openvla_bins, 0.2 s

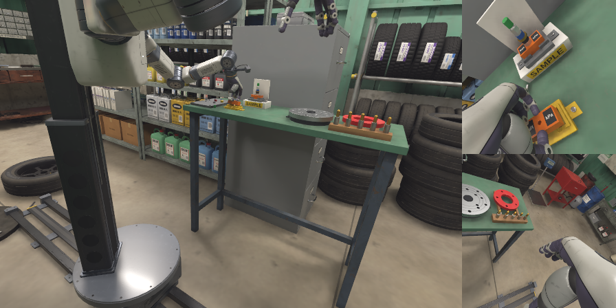R 186 -319 599, -5 93 38, 97 -4 23, 96, tips 15 -12 123, 21 106 124, 4 106 125, -13 107 122, -28 104 102. L 16 -279 1258, -20 94 27, -50 14 -86, 16, tips 17 -23 107, 18 -64 109, 6 -45 62, -10 -43 56, -22 -42 50. Base. Camera 1129, 5 -93 -38

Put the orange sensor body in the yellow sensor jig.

128 128 128 128 128 128 255 128 128 128 128 128 128 128 128 128 128 128 128 128 128 128 129 130 128 127 128 127 2 128 128 128 128 128 128 128 128 128 128 128 128 128 128 128 128 128 128
